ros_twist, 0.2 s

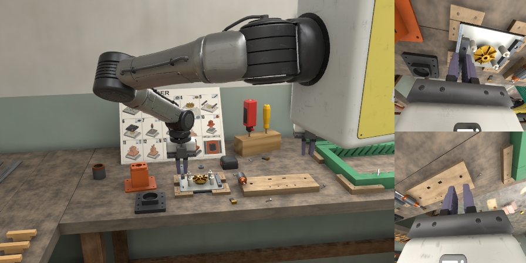R 389 -128 119, 0 0 -100, -48 -88 0, 15. L 506 276 70, 0 -1 -100, -22 -97 1, 11. Base. Camera -525 550 564, 90 -29 -32, -31 -95 -2

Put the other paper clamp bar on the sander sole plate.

right_twist: {linear: {x: 0.000, y: 0.000, z: 0.000}, angular: {x: 0.00, y: 0.00, z: 0.00}}
right_gripper: {position: 0.015}
left_twist: {linear: {x: 0.000, y: -0.002, z: -0.048}, angular: {x: 0.00, y: 0.00, z: 0.00}}
left_gripper: {position: 0.000}
cmd_vel: {linear: {x: 0.000, y: 0.000}, angular: {z: 0.00}}
